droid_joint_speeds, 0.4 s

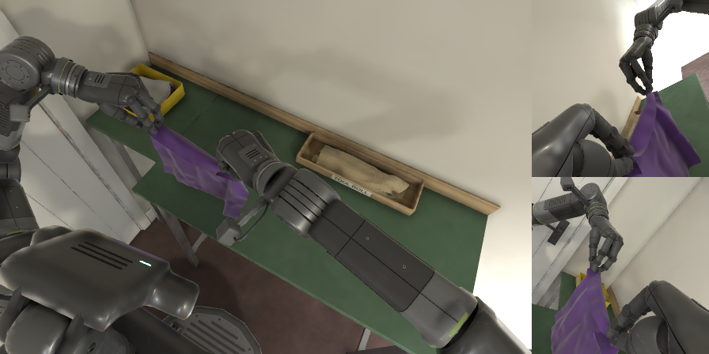R joints 150 38 -107 120 108 -23 25, 399 50 290, 20 42 -89, 37 80 46, 0, tips 13 41 125, 23 45 124, 7 54 127, -10 43 56, -22 42 51. L joints 73 69 -16 113 122 -75 -15, 403 234 289, 20 -43 -88, -37 80 -47, 0, tips 15 -38 125, 24 -50 126, 6 -54 126, -10 -43 56, -22 -42 51. Torso joints 174. Base. Camera 146 -154 775, 47 23 -85, 49 -87 4

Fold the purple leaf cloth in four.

[0.00, 0.00, 0.00, 0.00, 0.00, 0.00, 0.00, 1.00, 0.000, 0.000, 0.000, 0.000, 0.000, 0.000, 0.000, 0.000, 0.000, 0.000, 0.000, 0.000, 0.000, 0.000, 0.000, 0.00, 0.00, 0.00, 0.00, 0.00, 0.00, 0.00, 1.00, 0.000, 0.000, 0.000, 0.000, 0.000, 0.000, 0.000, 0.000, 0.000, 0.000, 0.000, 0.000, 0.000, 0.000, 0.000, 0.000, 0.000, 0.000, 0.000]
